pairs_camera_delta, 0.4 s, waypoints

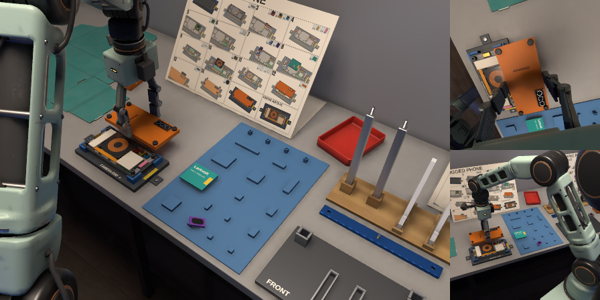R -193 -71 945, -2 73 68, 61 -53 59, 77. Base. Camera 671, 1 -73 -68

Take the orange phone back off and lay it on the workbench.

position x=+38 y=-1 z=+65 rotation rx=+0.5 ry=+0.4 rz=-0.4 grip=-11 | base forward=+0 left=+0 turn_left=+0.0
